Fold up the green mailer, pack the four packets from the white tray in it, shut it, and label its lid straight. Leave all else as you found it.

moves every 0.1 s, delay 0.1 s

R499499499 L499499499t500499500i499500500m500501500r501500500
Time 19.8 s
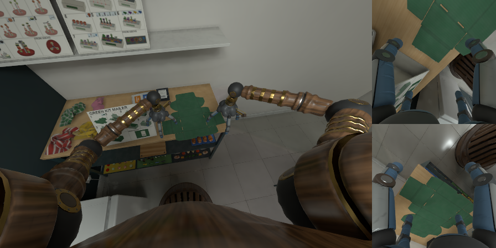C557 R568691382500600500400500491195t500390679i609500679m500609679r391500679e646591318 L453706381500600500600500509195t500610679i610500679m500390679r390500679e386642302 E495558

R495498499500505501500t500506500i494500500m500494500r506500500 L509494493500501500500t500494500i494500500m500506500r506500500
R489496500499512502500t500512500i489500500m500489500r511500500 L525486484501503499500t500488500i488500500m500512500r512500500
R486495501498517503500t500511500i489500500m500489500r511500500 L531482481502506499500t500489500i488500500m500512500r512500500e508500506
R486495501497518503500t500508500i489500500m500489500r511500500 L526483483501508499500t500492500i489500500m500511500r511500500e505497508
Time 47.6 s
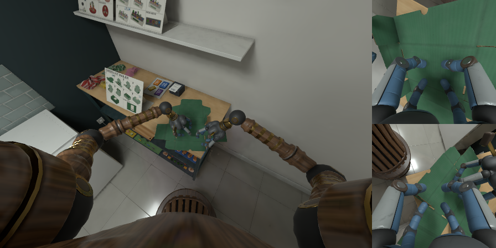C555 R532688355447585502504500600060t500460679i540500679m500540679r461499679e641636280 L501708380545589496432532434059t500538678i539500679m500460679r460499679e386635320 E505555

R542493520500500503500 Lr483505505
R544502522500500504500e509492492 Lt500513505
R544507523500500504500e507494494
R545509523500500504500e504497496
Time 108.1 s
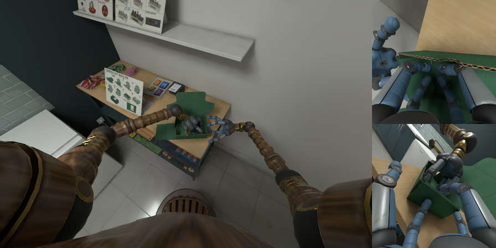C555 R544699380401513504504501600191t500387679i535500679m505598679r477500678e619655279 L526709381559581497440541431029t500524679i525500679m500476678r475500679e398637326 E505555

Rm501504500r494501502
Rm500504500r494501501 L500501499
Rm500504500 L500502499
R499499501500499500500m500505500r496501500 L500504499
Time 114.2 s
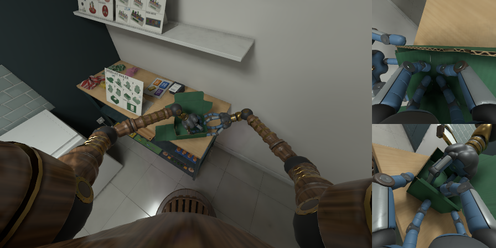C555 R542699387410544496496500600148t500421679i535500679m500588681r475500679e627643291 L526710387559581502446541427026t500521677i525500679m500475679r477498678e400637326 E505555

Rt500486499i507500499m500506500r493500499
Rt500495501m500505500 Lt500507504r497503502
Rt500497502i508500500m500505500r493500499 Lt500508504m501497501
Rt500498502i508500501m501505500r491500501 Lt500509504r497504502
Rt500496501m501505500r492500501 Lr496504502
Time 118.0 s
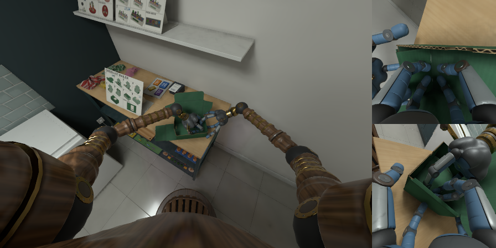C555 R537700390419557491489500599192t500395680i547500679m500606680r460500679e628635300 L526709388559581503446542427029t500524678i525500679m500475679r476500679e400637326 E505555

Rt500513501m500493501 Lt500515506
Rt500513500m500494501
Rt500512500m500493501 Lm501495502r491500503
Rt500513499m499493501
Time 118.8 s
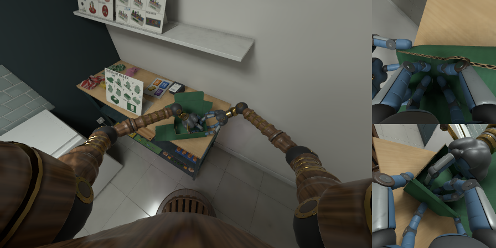C555 R537700389419557491489500599158t500421679i547500679m500598681r460500679e628636299 L526709388559581503446542427030t500524678i525500679m500474679r475499679e400637327 E505555

Rt500522497m500496500 Lm501496502
Rt500523497m500492501r501499501 Lt500515506m501497502r493502503
Rt500524497r502498501
Rt500524497r502496501
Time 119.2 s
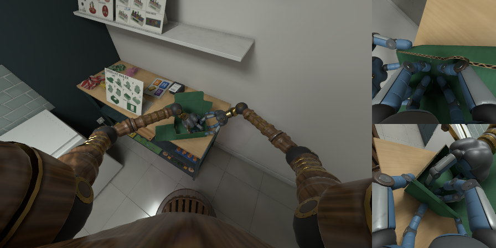C555 R537700389419558491489500599157t500424678i547500679m500601679r460501679e628636299 L526709388559581503446542427030t500524678i525500679m500474680r475499679e400637327 E505555

Rt500524498r503495501 Lm501498501r493503503
Rr504493500
Rt500521499r505493499 Lm501499500
Lm501500500
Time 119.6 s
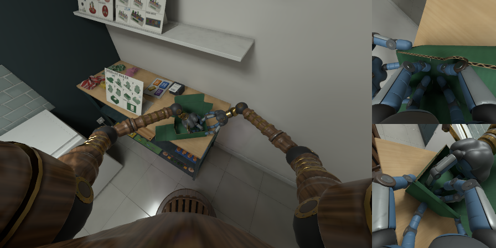C555 R537700389419558490488500599151t500427679i547500679m501598680r459499680e628635300 L526709389559581503446542427031t500524678i525500679m500473680r474499679e400637327 E505555

Lr494504502
Lm501500499
Lt500515505m501500499
Lm501500499r495505502
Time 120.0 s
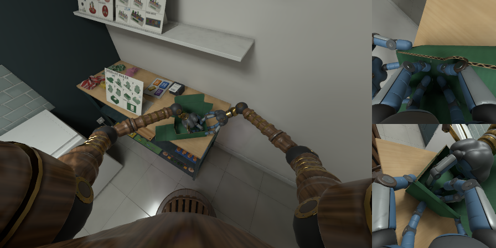C555 R537700389419558490488501599151t500428680i547500679m501598680r459496680e628635300 L526709389559581503446542427029t500523678i525500679m500474679r474499679e400637327 E505555

Lm501500500
Rt500487499r501506498
Rt500478498r500509498
Rt500473497r500511498 Lt500514506r496505502
Rt500479496m500494500r500506498
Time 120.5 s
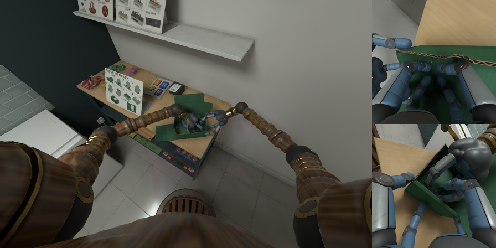C555 R537700389419557490488500599161t500415679i547500679m500596680r460501679e628635300 L526709388559581503446542427029t500524678i525500679m500475678r474499679e400637327 E505555

Rt500501500r500499500 Lm501499501
R500499498t500514503m500494501r500495501
Rt500517503m500494501r500492502 Lt500513505r496506501
Rt500511502r501490502
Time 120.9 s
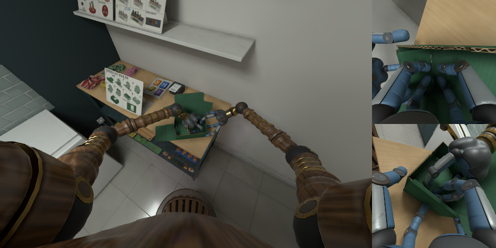C555 R537700390419557491489500599169t500406678i547500679m500595680r460504678e628635300 L526709388559581503446542427029t500524678i525500679m500476679r474499679e400637326 E505555

Rt500510500m500493500r502489501 Lr497506501
Rt500515500r504492500 Lm500499501r497505502
Rt500516499r505498498
Rt500514500r506505497
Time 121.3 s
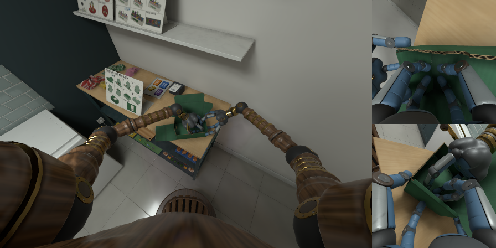C555 R537700389419557490489500599156t500418679i547500679m500594680r459494680e628635300 L526709388559581503446542427029t500524678i525500679m500475679r475500679e400637326 E505555

hold
hold
hold
R499499500 L500505498499498500500
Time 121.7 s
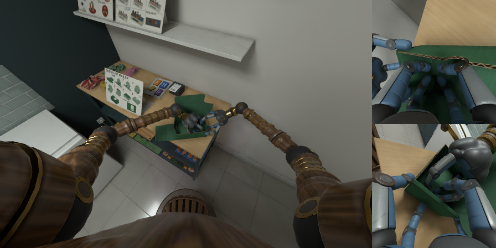C555 R537700389419558490489501599151t500424679i547500679m501594679r461498679e628635300 L526709388559581503446542427029t500524678i525500679m500476679r475501679e400637327 E505555

R500499499 L500503499499496500500
R500499498 L501501499500495500500r496504502
R499499497t500491500r499502500 L501500499500496500500t500511505r496502502
Rt500484500r499503501 L503500499500497500500r497500501
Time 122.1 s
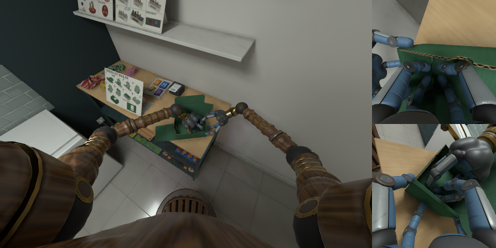C555 R537700389419557490489501599150t500425679i547500679m501594679r461499679e628636299 L526709389559581506450542424031t500526679i525500679m500476679r475503679e400638325 E505555

R498499498t500480499m500493501r498504501 L504501499t500508504m500498501r498499501
R497499498t500487498m500493500r499505501 L506501499500499500500t500506503r500497500
Rt500503500 L507502499t500504502m500497501r502497499
R496500497t500511501r502503500 L507502499500500500500t500503501i501499500r503497498
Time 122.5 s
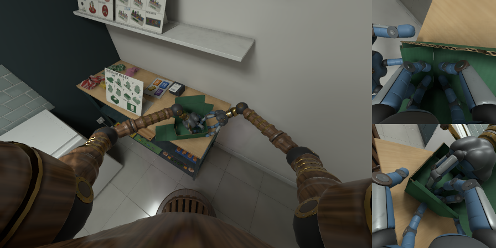C555 R537700388419558491489501599169t500405679i547500679m500593679r459501679e628636298 L527708389558581507452541423034t500530681i524501679m499476679r472503681e400638326 E505555

L507502499t500502501
R495500497 L508501500t500501500m502496500
Rt500504500r503497499 L508501499t500501500i503498501m503496501
R494499497t500506500r505496498 L506501499t500500499i504496501m503495502
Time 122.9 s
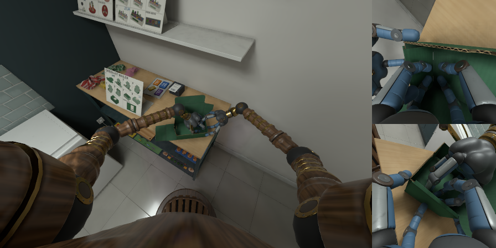C555 R537700388419558491489501599160t500414679i547500679m500594678r458502679e628636298 L529708389558581507452541422032t500529681i523502678m498477678r475500679e402638327 E505555

Rt500508500r507495498 Lt500499500m504494503
R494500496t500510500m501493500r510494497 Lt500499500i505495502m504493503
Rt500511500r512493496 Lt500499500i506495503m505493503
Rt500519499r513492497 Lt500499499i506494503m505492503
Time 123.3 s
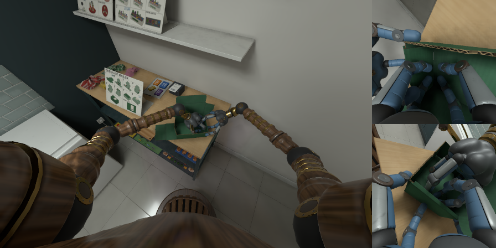C555 R537700388419558491489500599158t500417679i547500679m499594678r458501679e629636298 L530708389559581507452541422030t500527680i522502677m498478677r475500679e403638326 E505555

Rt500525498r512491497 Lt500499499i507494503m505492503
Rt500529497 Lt500499500m505493503
Rt500524496m500492501r512494497 Li506494502
Rt500522497 Li507494502
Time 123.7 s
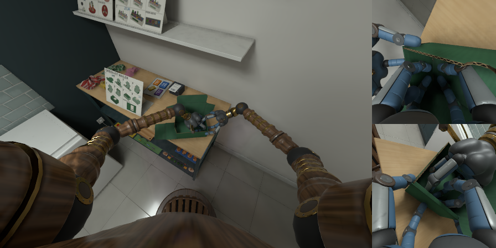C555 R537700388419558491489500599149t500427679i547500679m499595677r459499679e629636298 L530708389559581507452541422030t500525679i523501678m499476678r475500679e402638326 E505555

Rt500519498r512495497 Li507494503m506493503
hold
Li508495503
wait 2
L505501497i509495503m507493503
R493499498 Lt500501500
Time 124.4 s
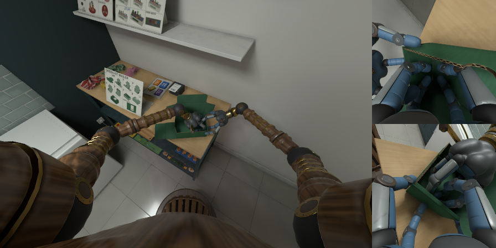C555 R537700388419559491489500599149t500429679i547500679m499598676r459500679e629636298 L530708390558581507452542422030t500524679i523500678m499475679r475500679e403638326 E505555

R492499498 L506502497
R491499498 L507503498
Li510495504
R490499498 L508504497
Li510494504m508493503
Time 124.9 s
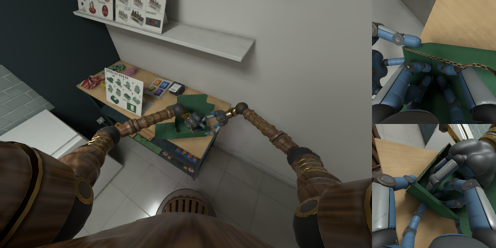C555 R537700388420559491490500599149t500429679i547500679m499598676r459500679e629636298 L530708390559581507453542423029t500525679i523501678m499476679r475500679e403639326 E505555

Li511494504m508492503
hold
Li511493504
L507504497i512493504m509492503
R492499498 L504504496
R494499498 L501504496
R496499498 L499503496t500501500i512494505m508492503
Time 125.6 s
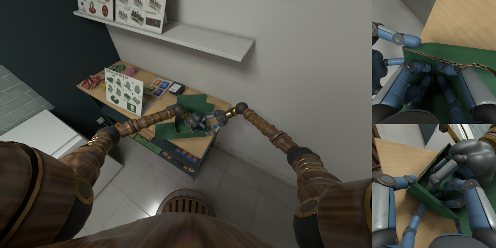C555 R537700388420559491489500599149t500429679i547500679m499597676r459500679e629635298 L530708390559580507453542422029t500524679i524500678m500475679r475500679e403639326 E505555

R498499498 L497502496
L493501496m506495502e496497501
R498499499 L488499496t500504502i508499503m504497501r499502501e493496500
L485497497i504500501m502500500r498502501e491497498
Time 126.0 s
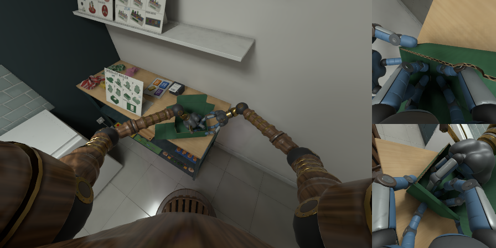C555 R537700388419558491489500599149t500430679i547500679m500598676r460500679e629636298 L528709389559581507453542422032t500522677i530495681m506470681r477499678e401639325 E505555

L484497498t500504502i501501500m495505498e491498497
Rt500491500r500501500 L489498499i498502499m493506498
Rt500486500r500502499 Li497502498m494505498
Rt500483499r500503499 Lt500502501i495503498
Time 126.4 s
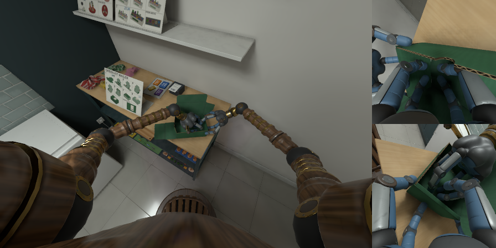C555 R537700388419558490489501599150t500429679i547500679m500598676r460499679e628636298 L522708388558581507452542423033t500525679i533496682m503473680r475500679e396638323 E505555

Rr501505499 Lt500499500i495503498
Rt500503499r502505499 Li496503499
Rt500516500r503503500 Li496501499
L500499498i497501499
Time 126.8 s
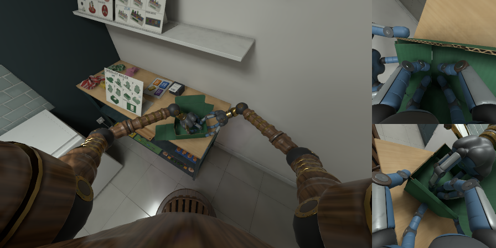C555 R537700388419557491489501599159t500413678i547500679m499592678r459502678e628636298 L522708388558581507452541423031t500525679i527500679m500475679r475500679e396638323 E505555

R499498498t500511501r501496501
Rt500511501m500494500r502493500 L499500498
Rt500513501r503489500 Li500499500
Rt500514501m500493500r504489499
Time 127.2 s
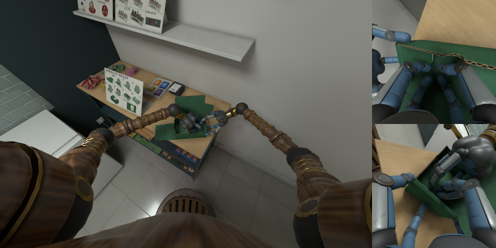C555 R537700387419558491489501599150t500423679i547500679m499592677r459501679e628636297 L522708388558581507452541422030t500525679i524501679m500475679r475500679e396638323 E505555

Rt500513500r505493498 Li501499500
Rr506499498
L500499499
L502500499500501500500i501500501
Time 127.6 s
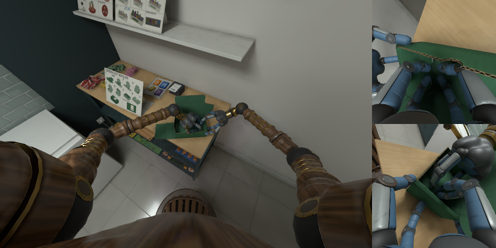C555 R537700387419558491489501599149t500428680i547500679m499596676r460493679e628636298 L522708388558581507452541423030t500525679i524500678m500475679r475500679e396638323 E505555

L506501498500502500500
R499499499 L509501498500503500500i501500501
R497499499 L509501499500503500500
R496499499 L509501499500502500500i502500501
